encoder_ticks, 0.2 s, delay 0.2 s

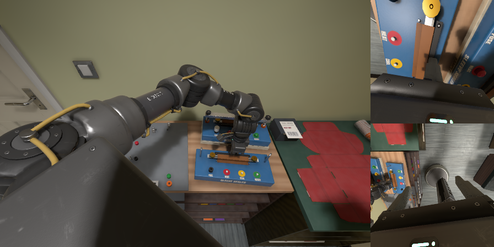R joints 153 42 -119 129 -75 45 -151, 366 -291 1365, 0 0 -100, -61 -79 0, 110. L joints 78 11 -108 66 -67 -3 91, 569 134 921, 1 0 -100, 83 55 0, 0. Torso joints 902. Head 40 49. Camera 106 49 1596, 51 42 -75, 64 -77 0
3793,2525,693,3518,1195,2560,325,110,2932,2171,821,2805,1289,2010,3079,0,902,2498,2603

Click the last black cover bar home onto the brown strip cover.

3796,2525,695,3519,1195,2563,327,110,2983,2298,864,3071,1222,1964,3206,28,902,2498,2603
